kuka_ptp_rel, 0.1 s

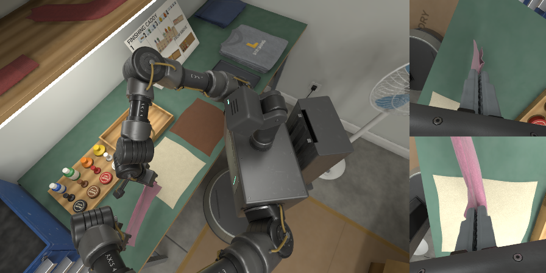R joints 129 -4 -111 98 -61 35 128, 465 4 154, -1 0 -100, 91 -42 -1, 2. L joints 126 24 -119 99 -71 30 48, 549 189 154, 0 0 -100, 91 -41 0, 2. Torso joints 589. Base. Camera 237 248 958, -1 -46 -89, -99 10 -4

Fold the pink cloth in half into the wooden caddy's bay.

R: PTP_REL {A1 0.58, A2 1.21, A3 0.56, A4 2.68, A5 0.47, A6 -0.52, A7 -0.96}
R: GRIP(1.9)
L: PTP_REL {A1 0.88, A2 0.85, A3 1.04, A4 3.99, A5 0.51, A6 -0.22, A7 6.01}
L: GRIP(0.0)
